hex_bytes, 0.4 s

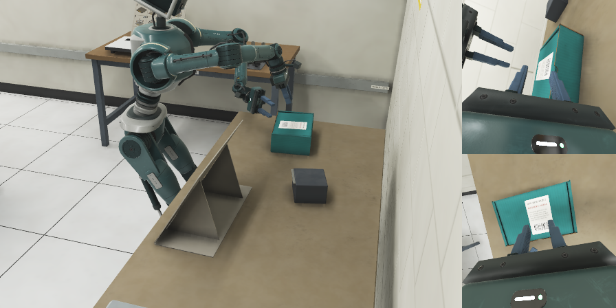R 247 757 1953, 36 93 -8, -20 0 -98, 36. L 178 831 2014, 61 14 -78, -18 98 4, 44. Base. Camera 1757, 1 46 89, 100 -1 0

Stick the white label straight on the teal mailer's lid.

760A0259C8008008004C27376684C4800800800457800800800
